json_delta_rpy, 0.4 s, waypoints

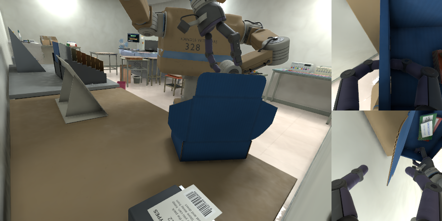R 513 -94 313, 29 42 -86, -94 -6 -35, 73, tips 0 -45 146, 0 45 146. L 435 54 9, 57 6 -82, 4 -100 -4, 4, tips 0 12 129, 0 -9 130. Base. Camera 928 -316 352, -91 16 -38, 14 99 8

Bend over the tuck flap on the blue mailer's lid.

{"right": {"position": {"x": 4.6, "y": 0.5, "z": -1.6}, "rotation": {"roll": 0.9, "pitch": 0.6, "yaw": -2.0}, "thumb": {"thumb_x": 0.0, "thumb_y": -0.2, "thumb_z": 0.0}, "index": {"index_x": 0.0, "index_y": -0.1, "index_z": -0.1}}, "left": {"position": {"x": 0.1, "y": 0.2, "z": -0.5}, "rotation": {"roll": 0.0, "pitch": -0.1, "yaw": 0.0}, "grip": 0.00, "thumb": {"thumb_x": 0.0, "thumb_y": -12.0, "thumb_z": -7.5}, "index": {"index_x": 0.0, "index_y": 19.5, "index_z": -13.5}}}
